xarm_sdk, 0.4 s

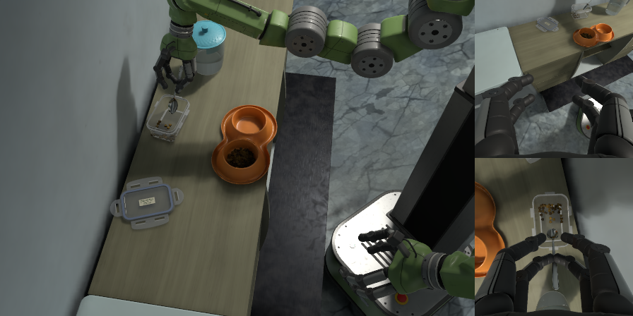R 560 -590 117, 32 13 -94, 53 -84 7, 22, tips 18 -19 146, 18 19 147, -18 6 143, -18 -7 142. L 560 101 227, 25 -68 -69, -94 -34 -1, 64, tips 18 40 147, 18 -40 147, -18 -40 146, -18 40 146. Camera 969 273 1128, -33 -46 -82, -81 59 0
right.set_servo_cartesian([560.2, -590.0, 116.8, 175.7, -19.9, 33.6])
right.set_gripper_position(147)
right.move_thumb(18.4, -19.0, 146.5)
right.move_index(18.4, 18.8, 146.7)
right.move_middle(-18.4, 6.0, 142.6)
right.move_ring(-18.4, -6.6, 142.3)
left.set_servo_cartesian([560.3, 100.8, 226.7, -179.3, -46.6, -70.7])
left.set_gripper_position(435)
left.move_thumb(18.4, 40.3, 146.7)
left.move_index(18.4, -40.2, 146.6)
left.move_middle(-18.4, -40.3, 146.4)
left.move_ring(-18.4, 40.3, 146.3)

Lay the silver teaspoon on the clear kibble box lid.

right.set_servo_cartesian([581.1, -577.4, 88.9, 175.3, -20.0, 33.3])
right.set_gripper_position(146)
right.move_thumb(18.4, -19.1, 147.0)
right.move_index(18.4, 19.2, 147.0)
right.move_middle(-18.4, -12.4, 131.7)
right.move_ring(-18.4, 11.8, 131.5)
left.set_servo_cartesian([560.0, 100.5, 226.9, -179.3, -46.6, -70.7])
left.set_gripper_position(438)
left.move_thumb(18.4, 39.8, 146.7)
left.move_index(18.4, -40.5, 146.6)
left.move_middle(-18.4, -40.9, 146.4)
left.move_ring(-18.4, 40.9, 146.3)
